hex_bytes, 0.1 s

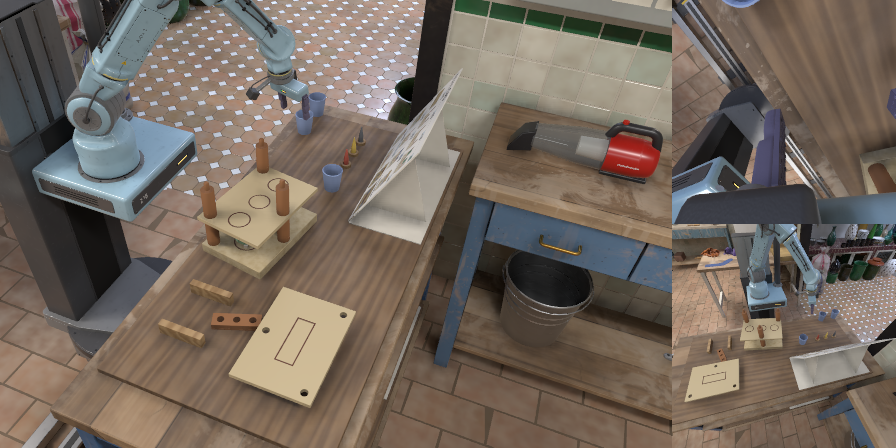R -104 885 1431, 10 99 13, 77 1 -64, 71. Base. Camera 1049, 3 68 73, 100 -4 0

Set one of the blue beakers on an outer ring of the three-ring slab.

8EA78689C7FF79D80204F800800800
